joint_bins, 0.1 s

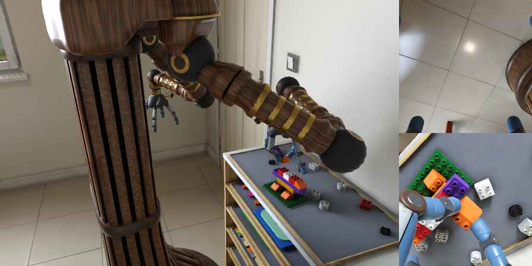R joints 51 62 -101 126 60 -98 77, 502 -132 130, 2 0 -100, 100 -3 2, 25, tips 0 -21 177, 117 0 176, 0 23 177, -123 0 175. L joints 10 44 92 104 -44 -99 38, 250 730 14, 0 0 -100, 86 -50 0, 195, tips 0 110 179, 110 0 179, 0 -110 179, -110 0 179. Torso joints 413. Base. Camera -238 -1031 767, 36 83 -42, 91 -41 -4

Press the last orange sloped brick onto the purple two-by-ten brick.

129 127 124 128 125 130 127 13 128 128 128 128 128 128 128 128 128 128 128 128 128 128 128 128 128 128 128 255 128 128 128 128 128 128 128 128 128 128 128 128 128 128 128 128
